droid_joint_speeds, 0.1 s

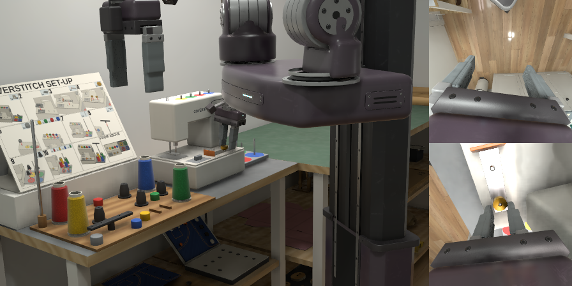R joints 104 69 32 42 12 33 31, -35 -694 105, 9 -11 -99, 58 -80 14, 29. L joints -1 13 -2 125 0 44 25, 376 179 432, 0 0 -100, -40 92 0, 94. Torso joints 940. Base. Camera 499 1075 537, -26 -94 -23, -96 27 -3

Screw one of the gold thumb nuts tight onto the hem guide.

[-0.21, -0.30, 0.26, 0.27, 0.02, -0.25, 0.17, 0.70, 0.00, 0.03, 0.00, -0.03, 0.00, 0.01, 0.00, 0.00, 0.001, -0.001, -0.001, -0.01]
